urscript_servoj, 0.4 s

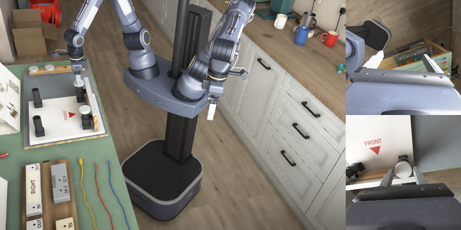R joints -14 20 -27 117 -16 42 37, 380 -285 987, 0 0 -100, -61 -79 0, 55. L joints 20 0 0 89 -19 84 101, 355 416 1196, 0 0 -100, 87 50 0, 110. Torso joints 583. Base. Camera 1200 806 1879, -65 -42 -63, -60 79 9
servoj([-0.2381, 0.3417, -0.4782, 2.0488, -0.2755, 0.7310, 0.6476]) # right
rq_move(128) # right
servoj([0.3487, -0.0015, 0.0060, 1.5587, -0.3261, 1.4669, 1.7642]) # left
rq_move(0) # left
set_torso([0.583])
set_base([0.000, 0.000, 0.0000])

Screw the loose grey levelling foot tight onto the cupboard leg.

servoj([-0.0726, 0.3192, -0.2781, 2.0450, -0.3754, 0.7603, -0.1918]) # right
